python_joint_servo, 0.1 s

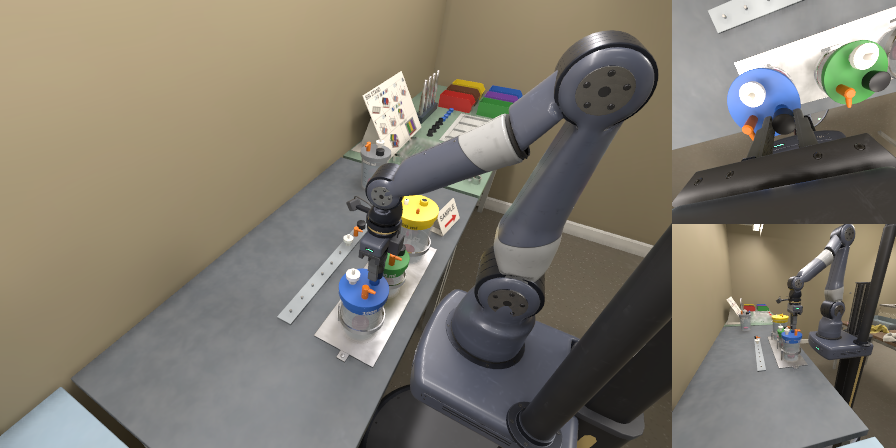R joints -6 6 122 0 52 6, 314 30 1051, 0 0 -100, 1 -100 0, 29. Torso joints 582. Base. Camera 114 561 1636, 39 -67 -63, -86 -52 2
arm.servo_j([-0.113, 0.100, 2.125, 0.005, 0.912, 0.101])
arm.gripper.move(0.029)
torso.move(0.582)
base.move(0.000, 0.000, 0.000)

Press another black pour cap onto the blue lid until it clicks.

arm.servo_j([-0.114, 0.105, 2.121, 0.005, 0.911, 0.102])
arm.gripper.move(0.019)
